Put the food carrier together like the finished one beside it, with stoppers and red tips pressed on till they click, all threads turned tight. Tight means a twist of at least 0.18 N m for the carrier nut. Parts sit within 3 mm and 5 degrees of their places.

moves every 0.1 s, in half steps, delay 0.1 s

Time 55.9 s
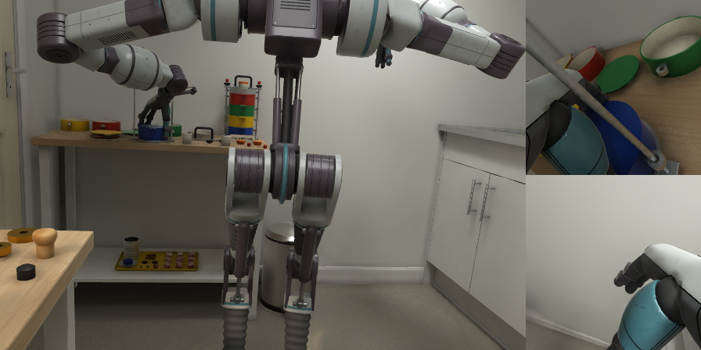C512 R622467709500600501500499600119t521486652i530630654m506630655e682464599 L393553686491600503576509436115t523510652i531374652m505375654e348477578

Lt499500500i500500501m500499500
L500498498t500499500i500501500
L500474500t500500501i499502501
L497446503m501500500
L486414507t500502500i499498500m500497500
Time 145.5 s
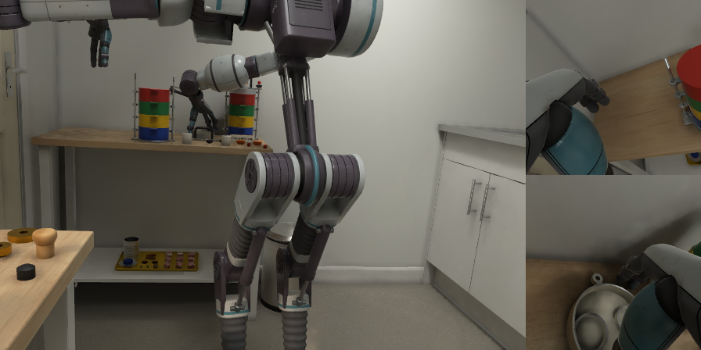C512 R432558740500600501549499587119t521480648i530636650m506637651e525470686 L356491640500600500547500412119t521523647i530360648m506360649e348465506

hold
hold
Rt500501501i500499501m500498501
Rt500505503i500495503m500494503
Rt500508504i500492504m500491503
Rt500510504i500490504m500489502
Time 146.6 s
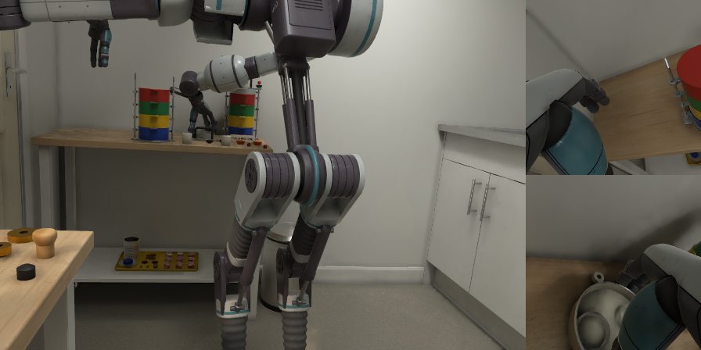C512 R432558740500600502549499587118t521485651i530624655m506623654e525470686 L356492640500600500547500412119t521523647i530360648m506360649e349465506

Rt501520504i500489502m500496500
Rm500495500
Rt501522506i499488502m500493500
R502506502500500498500t501520506i499487502
Rt501520506
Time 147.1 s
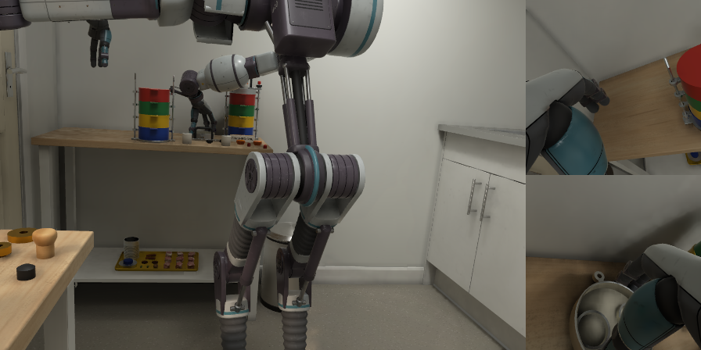C512 R431557740499600500549500587116t521487652i530623655m506624654e525470686 L356492640500600501547500412119t521523647i530360648m506360649e349465506

hold
R500498500
R500490500
R500470500502498500500
R497446495500494500500e516476510
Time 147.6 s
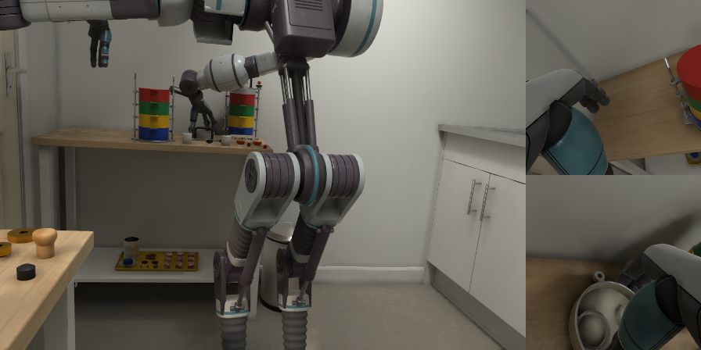C512 R432555740500600501549499587115t522487652i530623655m506623654e525468687 L356492640500600500547500412119t521523647i530360648m506360649e349465506

R486420480500484500500
R475408466500474500500
R469404456500466500500
R465408453498462500500
R465410453498460500500
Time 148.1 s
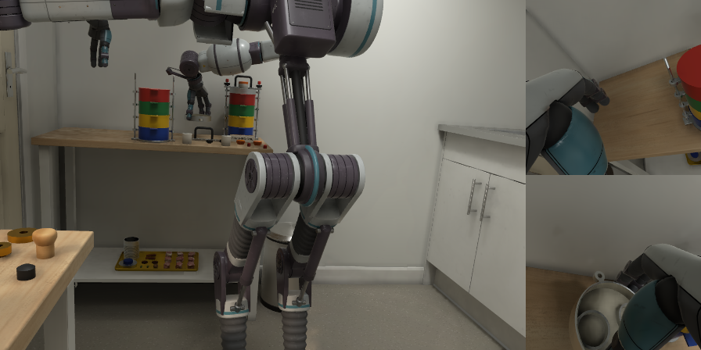C512 R426535733499600502530499595115t522487652i530623655m506623654e530459690 L356492640500600501547500412119t521523647i530360648m506360649e349465506

R465410453498460500500
R466410451498460500500
R464408451498462500500 L500500500
R466408451498462502500t499520504
R465408453500462502500
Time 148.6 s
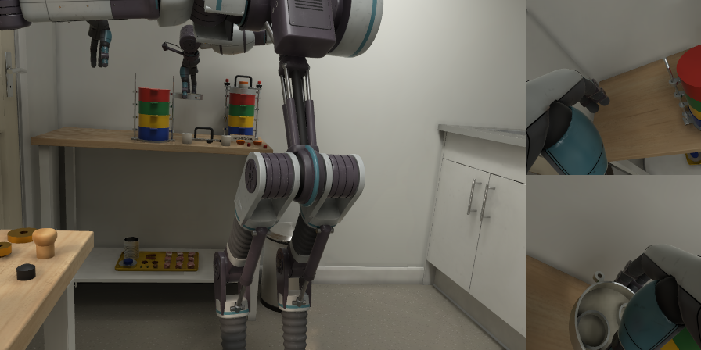C512 R416509719500600501491499600115t522488652i530623655m506623654e534441691 L356492640500600500547500412119t521523647i530360648m506360649e349465506

R465410453500460500500
R466410451498460500500
R466412451498462502500
R465420453498462502500
R465434453500460500500
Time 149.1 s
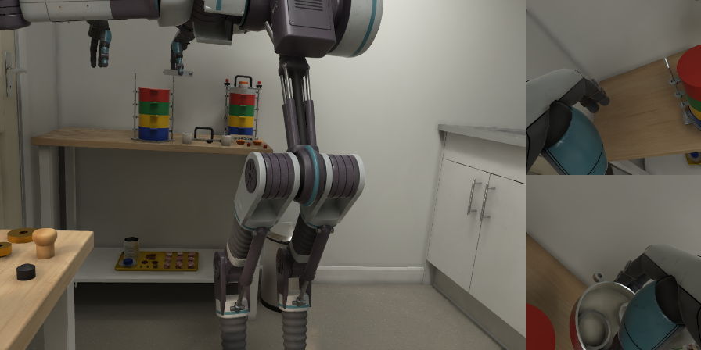C512 R408489708499600501461499592115t521488652i530623655m506624654e535432691 L356492640500600500547500412119t521523647i530360648m506360649e348465506

R466450451500460500500
R466468451498462502500
R465484453498462502500
R465504453498462502500
R465516453500462502500
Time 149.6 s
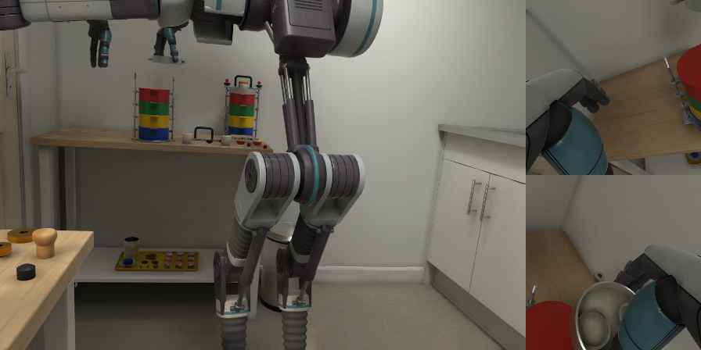C512 R398480694499600501428499570115t521488652i530623655m506624654e533429690 L356492640500600500547500412119t521523647i530360648m506360649e348465506

R467524454500462502500
R469528456500462500500
R477532466500472500500
R484532478498484502500
R494522490498494502500
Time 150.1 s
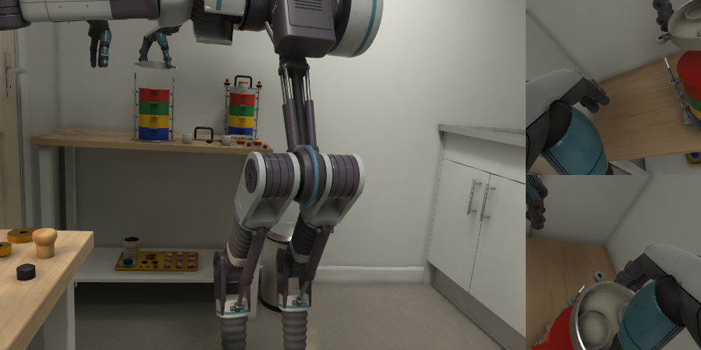C512 R392487684499600500412499548115t521488652i530623655m506624654e530435690 L356492640500600500547500412119t521523647i530360648m506360649e348465506

hold
hold
hold
R500500500
R500504500
R500508498502500498500
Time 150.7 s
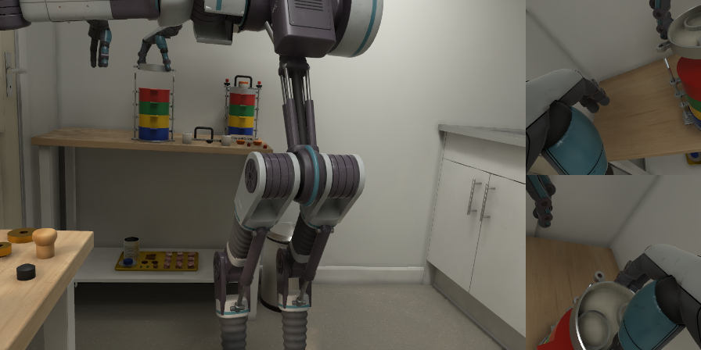C512 R391488684498600500412499547115t521488652i530623655m506624654e530436690 L356492640500600501547500412119t521523647i530360648m506360649e348465506

R500510498
R498510498502500498500
R498510498
R500510498
hold
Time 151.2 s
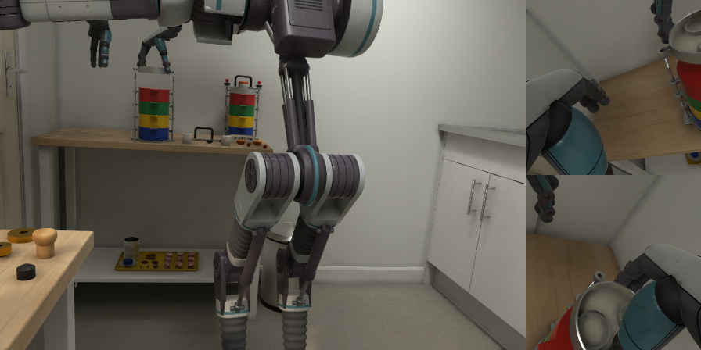C512 R391491684499600501412499547115t521488652i530623655m506624654e529437690 L356492640500600500547500412119t521523647i530360648m506360649e348465506

R500504500
R500504500
R500508500500500498500
R500510500
R500512500
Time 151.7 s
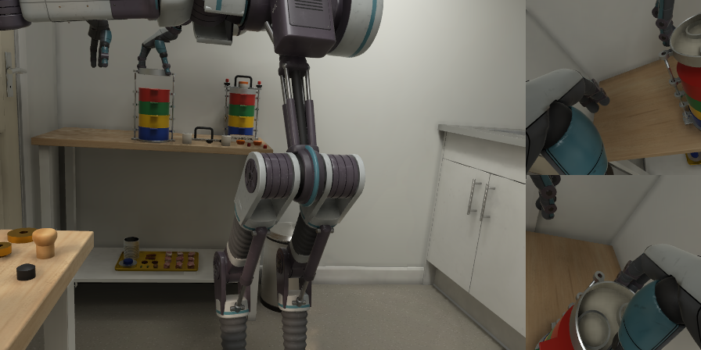C512 R391493684500600501412499547115t521488652i530623655m506624654e529437690 L356492640500600500547500412119t521523647i530360648m506360649e349465506

R500510500
hold
hold
R500500498t501519504i499488502m501492501
hold
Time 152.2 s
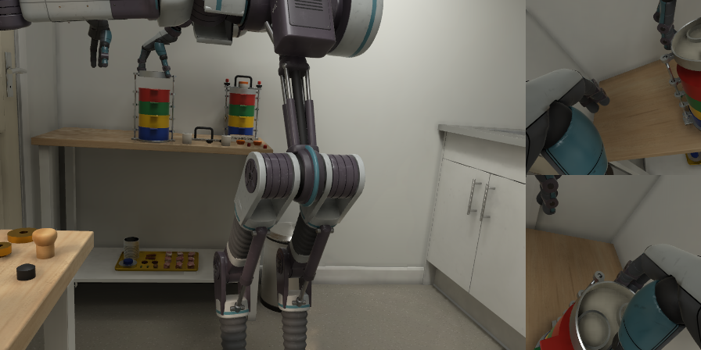C512 R391494684500600502412499547115t521488652i530623655m506624654e529438690 L356492640500600500547500412119t521523647i530360648m506360649e349465506

R500508500
R500524500
R500538500500502500500
R498544498
R498538500
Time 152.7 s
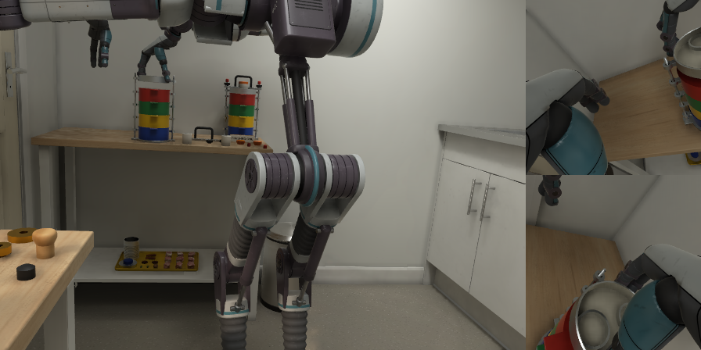C512 R391500683500600501412499548115t522488652i530623655m506623655e529441690 L356492640500600500547500412119t521523647i530360648m506360649e349465506

R500528498
R500514500
R500506500
hold
hold
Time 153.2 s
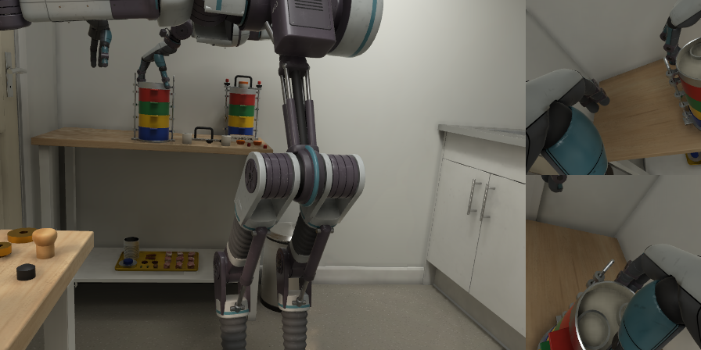C512 R391505683500600502412499548115t522488652i530623655m506623655e528444690 L356492640500600501547500412119t521523647i530360648m506360649e349465506

Rt500516504i499490502m500493501
Rt500507502i500496501m500497500
Rt500501500i500501500m500501500
Rt500501500
Rt501500500m500501500
Rt500499500i500500501m500501500
Rt500498499i500502500m500502500
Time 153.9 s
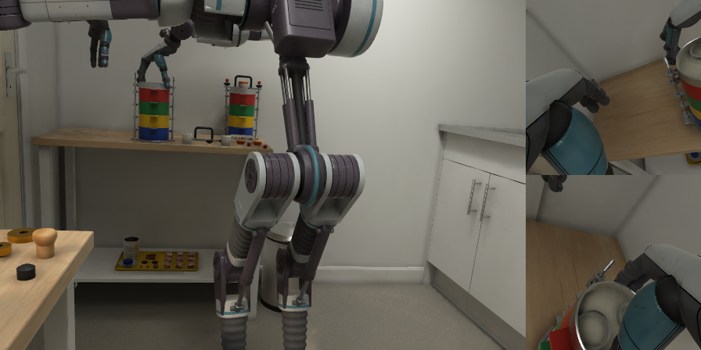C512 R391505683500600502412499548119t522486652i530625654m506625654e528444690 L356492640500600500547500412119t521523647i530360648m506360649e348465506

Rt500496498i500506498m500507499
Rt500493496i500510496m500510498
Rt499491496i500511495m500509497
Rt499496498i500506497
Rt499500500i500501499
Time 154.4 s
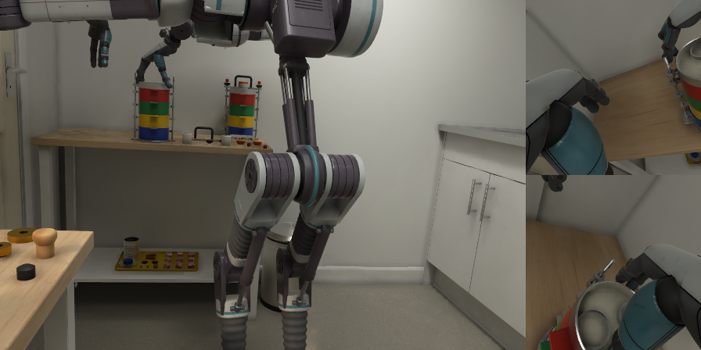C512 R391505683500600502412499548119t521476647i530638650m506636652e528444690 L356492640500600500547500412119t521523647i530360648m506360649e348465506

Rt500502501m500501499
hold
Rt501501500
hold
R500498500t500501500
R500482500
R500460500
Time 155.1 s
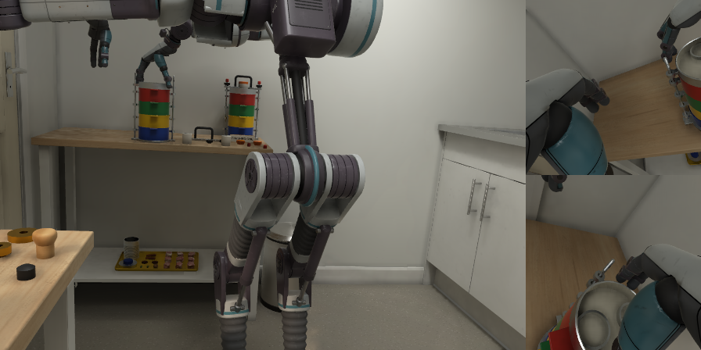C512 R391505683500600501412499548119t522480649i530637650m506637651e528443690 L356492640500600500547500412119t521523647i530360648m506360649e348465506

R500438500
R500430498
R500450498
R500478500
hold
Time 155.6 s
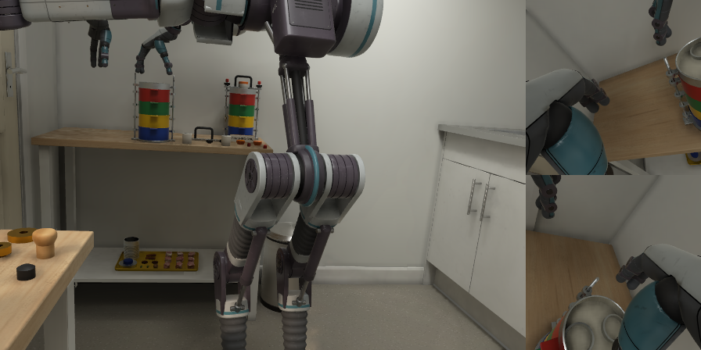C512 R391492683500600502412499548119t521480649i530637650m506637651e529437690 L356491640500600501547500412119t521523647i530360648m506360649e348465506

hold
R525500508500508500500t500501501i500498501m500499501 L486480499
R555502512500516500500t500505502i500494503m500496502 L470458495
R586506519500524502500t500508504i500491505m500492504 L457436492
R603514523498528502500t500510504i500490504m500490503 L453428491
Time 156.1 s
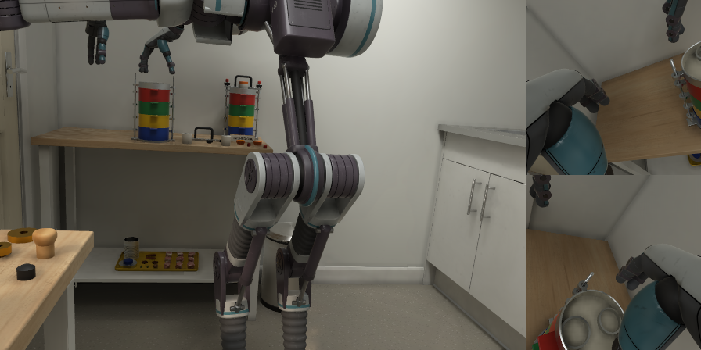C512 R398492685500600502416499554119t521482650i530633652m506635652e537436692 L352486639500600501547500412119t521523647i530360648m506360649e348464506

R611524527498530500500t500510503i500489502m500489502 L457434492498500502500
R607534526498530500500t500511501i500489500m500489500 L466452496
R603546525500530498500t500510500i500492499m500489500 L480476498
R599554522498528498500t500510500i500493499m500489500
R596562522498526498500t500510500i500492500m500489500
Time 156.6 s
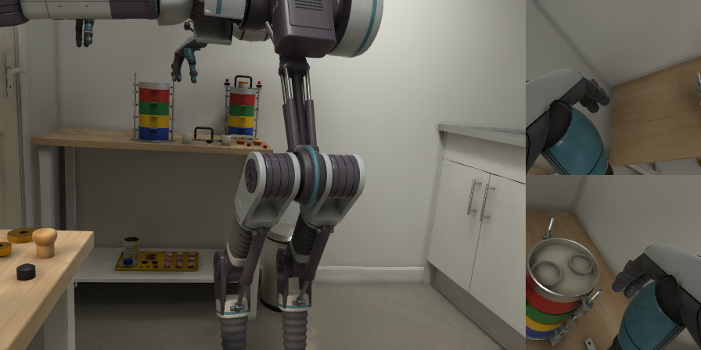C512 R426500691499600501433498575098t522498653i530616654m506617654e560440695 L343474638500600500547500412119t521523647i530360648m506360649e347462508

R592568521498526498500t500511500i500490500m500489500
R590574520500524498500t500512500i500489500m500489500
R588574520500524500500t500511500i500489500m500489500
R588574520500524500500t500510500i500489500m500489500
R588572520498524498500t500509500i500495500m500495500
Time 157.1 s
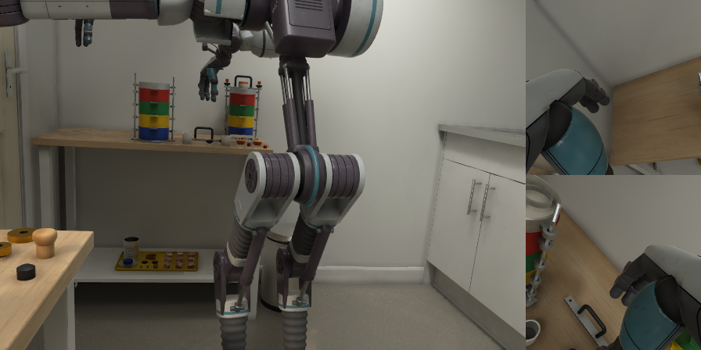C512 R447516696499600500450499587068t522513653i530602654m506602655e575448694 L343474638500600500547500412119t521523647i530360648m506360649e347462508

R588574520498524498500t500502500i500495500m500496500
R587572522500526500500t500502500
R586574519500526500500t500499500i500498500
R582570519500522498500t500507499i500495499m500497499
R560560514500516498500t500502500i500499500m500499500
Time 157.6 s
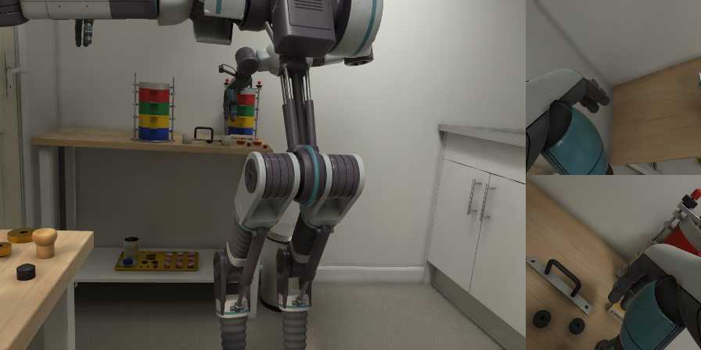C512 R472537702498600500473500596054t522520653i530595654m506595655e595461689 L343474638500600500547500412119t521523647i530360648m506360649e347462508

R539548509500510498500t500505500i500497500m500498500e518516492
R516528504t500498500i500502500m500501500
R504510501500502500500i500502500m500501500
hold
hold
